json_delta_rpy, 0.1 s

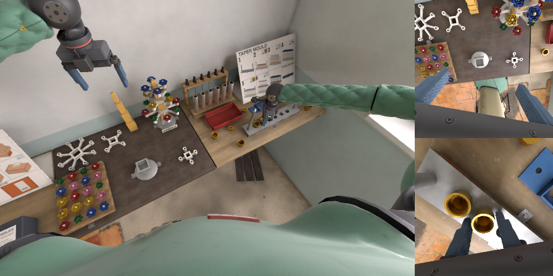R 690 -389 46, -1 0 -100, 96 -27 -1, 39. L 587 251 464, 0 0 -100, 0 -100 0, 110. Base. Camera 132 -9 839, 52 -6 -85, -12 -99 0

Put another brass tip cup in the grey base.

{"right": {"grip": 0.45}}
